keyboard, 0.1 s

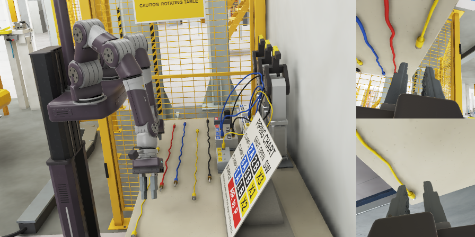R -149 627 1115, -2 88 -48, 97 -10 -23, 25. L -153 616 1629, 2 74 67, -100 0 4, 25. Base. Camera 702, -3 31 95, 100 8 0

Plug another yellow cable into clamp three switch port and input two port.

L> a1 f2
